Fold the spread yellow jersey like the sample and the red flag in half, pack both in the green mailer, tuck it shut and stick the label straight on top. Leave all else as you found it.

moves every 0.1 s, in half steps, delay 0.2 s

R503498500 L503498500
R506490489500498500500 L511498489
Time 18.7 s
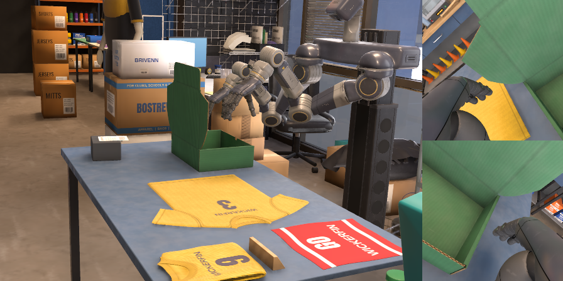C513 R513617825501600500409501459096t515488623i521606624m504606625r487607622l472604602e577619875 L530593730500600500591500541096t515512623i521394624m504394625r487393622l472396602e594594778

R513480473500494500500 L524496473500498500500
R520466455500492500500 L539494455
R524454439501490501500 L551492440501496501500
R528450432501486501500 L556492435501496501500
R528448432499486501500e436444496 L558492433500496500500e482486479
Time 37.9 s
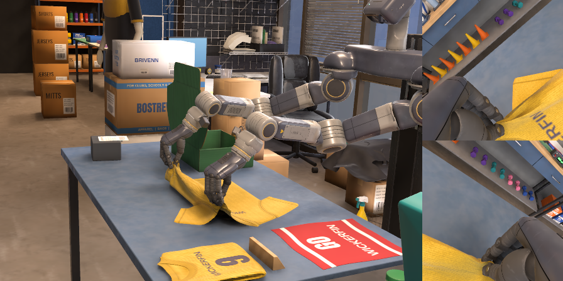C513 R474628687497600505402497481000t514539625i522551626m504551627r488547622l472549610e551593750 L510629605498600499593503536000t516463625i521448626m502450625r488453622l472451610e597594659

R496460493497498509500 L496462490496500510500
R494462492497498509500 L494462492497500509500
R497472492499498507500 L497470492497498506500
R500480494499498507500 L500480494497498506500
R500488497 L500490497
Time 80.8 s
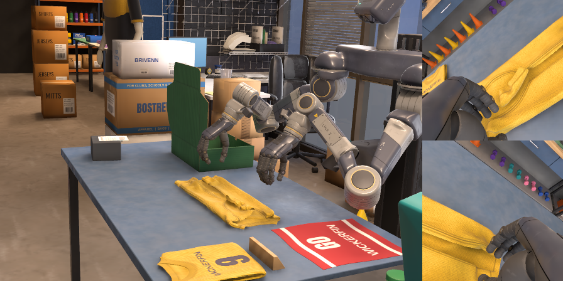C513 R510624688505600502404505473032t515523625i521570625m504570625r487570621l472572609e558603762 L552622636504600502591495541031t515476624i521430625m504430626r488430621l473428609e605612588

hold
R503500503 L490502499500498503500t500496500i500503500m500505499r500504500l500504500
R504502504500498503500 L476504496499498504500t500495500i500504500r500505500l500505500
R507504510500496503500 L463506495497498506500m500505500l500505500
R509506514499496501500 L453508496497496506500t500496500i500504500m500504500r500505500l500505500
R509508514497496503500 L450512496496494507500t500496500i500504500m500504500r500505500l500505500
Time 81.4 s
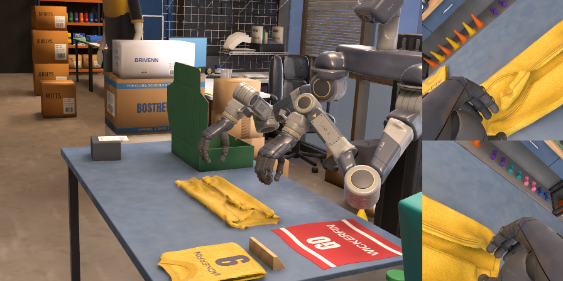C513 R510624688504600502404505472032t515523625i521570625m504570625r487570621l472572609e558603762 L549623636503600502591496541026t515474624i521432625m504434625r488433621l472431609e604612588

R509508514499494504500 L452514497496494507500t500496500m500505500r500505500l500506500e487490501
R509508514500494503500 L455516497496496507500t500496500i500504500m500505500r500505500l500506500
R509508514500496503500 L460518497497496509500t500496500i500504500m500505500r500505500l500506500
R509508514500496503500 L465520499497494509500t500496500i500504500m500505500r500505500l500506500
R507508513500494503500 L467520499497494509500t500496500i500504500m500505500r500505500l500506500
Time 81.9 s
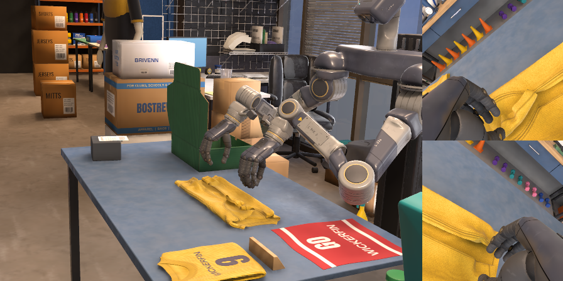C513 R511627693502600501406502467032t515523625i521570625m504570625r487570621l472572609e567607767 L534627635497600498589504546013t515467624i521438625m504441625r488441622l472440609e601609590

R507510513499494501500 L470520502t500496500i500504500m500505500r500505500
R507512513499496501500e526506514 L473522502t500496500i500504500m500505500r500505500
R507514513500496503500e526504514 L475526500499500501500t500495500i500504500r500503500
R506514511500494503500 L477530500t500495500i500505500
R506510508499494501500 L483530503i500505500
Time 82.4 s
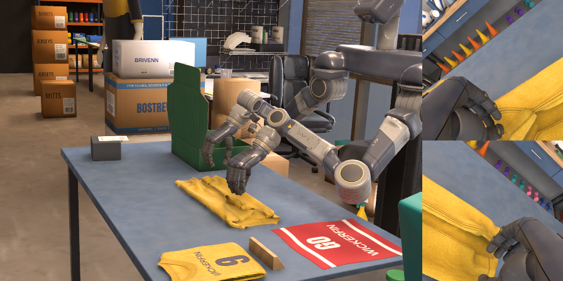C513 R513630696500600500407500463032t515523625i521570625m504570625r487570621l472572609e572608770 L525633635493600496587508548001t515462624i521444625m504448625r488448622l472447610e600610592

R504506507499496501500 L490526504t500495498i500503499m500501499
L500524506500500503500t501483493i500509496m500504498
R503500500 L510520510499500504500t501489496i500505498m500503499
L514512511m500504499r500504500l500504500
L517504514t503478490i498512495m501508497e501502501
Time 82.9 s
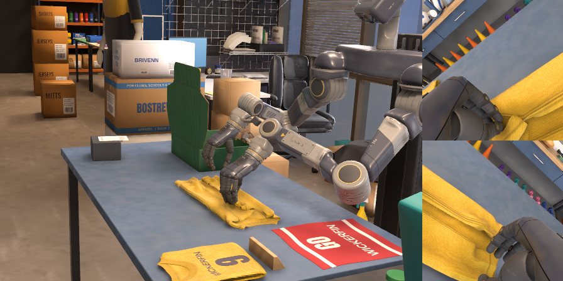C513 R513632698498600499409498459032t515523625i521570625m504570625r487570621l472572609e578610772 L521642636492600495587510548000t515456624i521447625m504450625r488449622l472447609e600612594

L523500517t505466480i498520490m501511494e500502500
L527500518t505465479
L527500518t505467480i499521489
L526500520
L524498518
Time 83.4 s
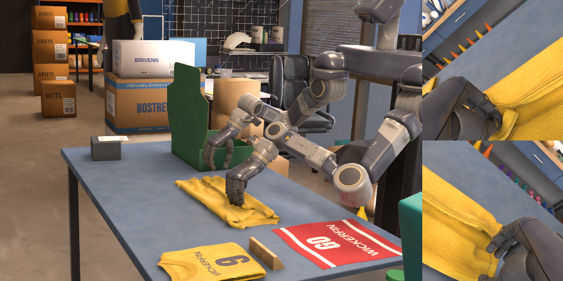C513 R513633698498600499409498459032t515523625i521570625m504570625r487570621l472572609e578610772 L526643641491599495587511548000t516453623i521446626m507452625r488453622l472451609e601614595

L526498517
L526500517
L523500517
L520498514
L516496510
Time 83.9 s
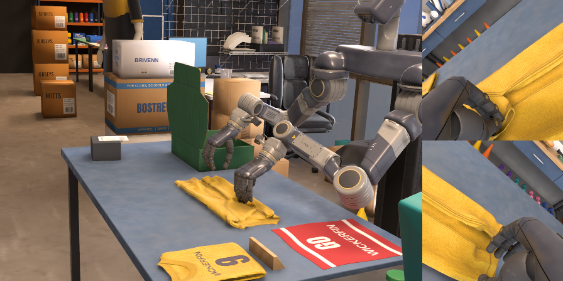C513 R513632698498600499409498459032t515523625i521570625m504570625r487570621l472572609e578610772 L533643646491599495587511548000t516453623i522446626m507452625r488453622l472451609e602616598

L510490507500506500500
L507482504500512500500e499492487
L506472500500516500500e496486482
L504464499500518500500
L504464501500518500500
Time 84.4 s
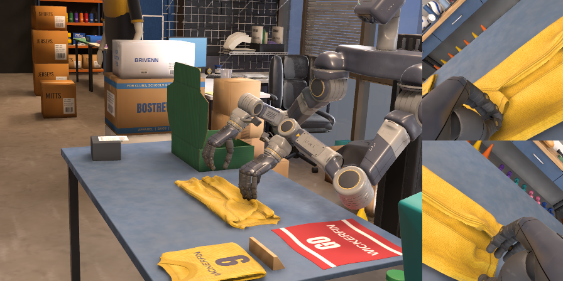C513 R513632698498600499409498459032t515523625i521570625m504570625r487570621l472572609e578610772 L535641648490599495589511544000t516453623i522446626m507452625r488453622l472451609e602615597

L501468501500518500500t504469480i498520490m497507495r500496500l500497500
L497470500501522499500t502475486i498516493m497505497l500496500
L493474499501524499500t501484491i499512495m498502498
L489476497500524497500t501494496i500507497m500499500
L484476499500524497500t500503499i500502499m500498501
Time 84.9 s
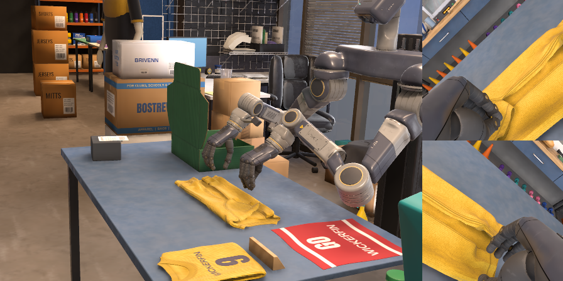C513 R513632698498600499409498459032t515523625i521570625m504570625r487570621l472572609e578610772 L535632649490599497596510527000t514451622i521446626m503453624r488450621l472449609e601612593

L477478497500524497500t499505500i500501500m500498501
L475480497501524499500e491476483
L472482497501522499500m500498501
L470486496500522497500
L477488497501518499500
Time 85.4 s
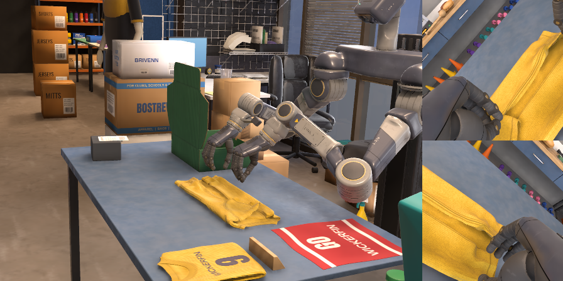C513 R513632698498600499409498459032t515523625i521570625m504570625r487570621l472572609e578610772 L529626649493600499600507502000t515456621i522445626m503451625r488449622l472447609e599606588

L486490497501512499500
L494496497t499499501i500501500
L499498499t501486495i499508497m500504498
Lt503473487i498516493m501508496
Lt502480491i499512495m501506497
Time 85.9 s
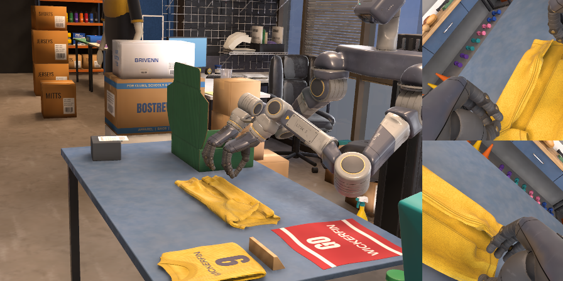C513 R513632698498600499409498459032t515523625i521570625m504570625r487570621l472572609e578610772 L524624648495600500599505490000t514457622i522446626m503450625r488449622l472447609e597603587

L504500499t501492496i499506497m501503498
R504498496 L504500496t500502500i499501500m501501500 B500499500
R506498491 L506500491t499505501i499499500m500501500 B500497500
R508498489 L508498489t499504501 B500494500
R508500486 L508498486 B500491500
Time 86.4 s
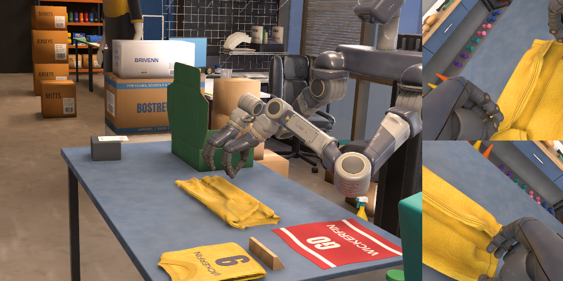C513 R513632698498600499409498459032t515523625i521570625m504570625r487570621l472572609e577610772 L524624648495600500599505490000t514452621i523447626m503450625r488449622l472447609e597604587

R508500483 L510500484 B500489500
R511500480 L511500480 B500488500
R514498477 L513498476 B500487500
R515498473 L514498472 B500486500
R514498472 L515500473i499501500 B500486500
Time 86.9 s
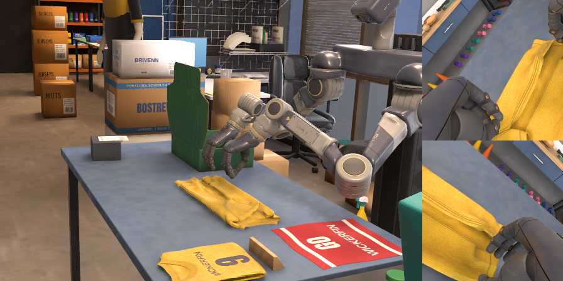C513 R513633698498600499409498459032t515523625i521570625m504570625r487570621l472572609e572611775 L524624648494600500599506490000t514455621i522446626m503450625r488449622l472447609e599605589

R514498472 L515500473e520502480 B500485500
R515498473 L515498473i499502500 B500485500
R514500474 L514498474 B500486500
R514500477e482496487 L513500479 B500487500
R513498479 L513498479 B500488500
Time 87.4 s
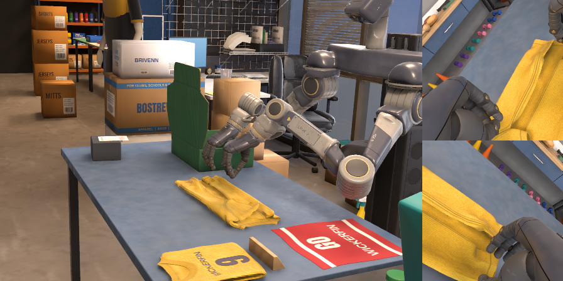C513 R513632698498600499409498459032t515523625i521570625m504570625r487570621l472572609e565612777 L524623648494600501599506490000t514455621i522446626m503451625r488449622l472447609e601606592

R510498482 L510498482 B500490500
R508498486 L508500483 B500492500
R507498490 L507500487 B500494500
R506498491 B500496500
L504498499i500502499
